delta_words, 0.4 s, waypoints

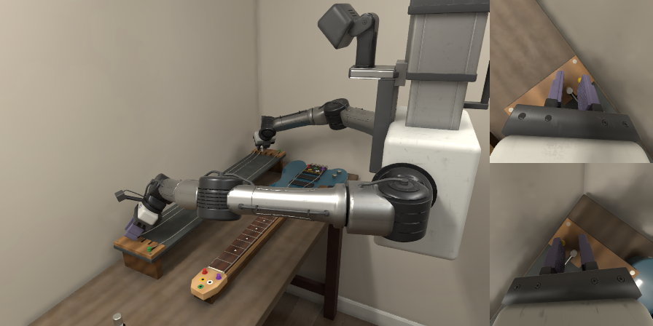R 57 610 1675, -18 74 64, 96 0 27, 26. L -372 609 944, -65 74 -16, -24 0 97, 26. Base. Camera 1619, -2 39 92, 100 4 0

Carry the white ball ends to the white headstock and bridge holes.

R down 4 L down 5 tipaway 0 B500500500
